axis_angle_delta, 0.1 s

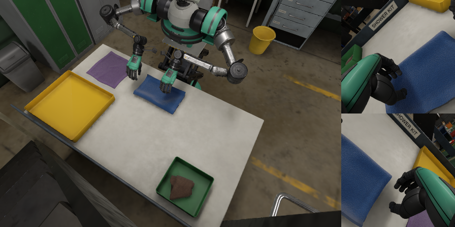R 409 -112 84, 7 0 -100, 99 14 7, 32, tips 15 23 124, 21 70 125, 4 70 125, -13 71 121, -27 73 109. L 393 94 84, 6 0 -100, -100 4 -6, 32, tips 15 -23 124, 21 -70 126, 4 -71 125, -13 -71 122, -28 -73 109. Base. Camera 1018 497 1044, -43 -25 -86, -52 85 1

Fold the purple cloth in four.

right position: 0.0 -0.1 0.0; rotation: 0.97 -0.26 0.02 0.1; thumb: 0.0 0.0 0.0; index: 0.0 0.0 0.0; middle: 0.0 0.0 0.0; ring: 0.0 0.0 0.0; little: 0.0 0.0 0.0
left position: 0.0 -0.1 0.0; rotation: 0.97 -0.25 0.04 0.1; gripper: 3.3; thumb: 0.0 0.0 0.0; index: 0.0 0.0 0.0; middle: 0.0 0.0 0.0; ring: 0.0 0.0 0.0; little: 0.0 0.0 0.0
base: -1.1 -3.3 0.0
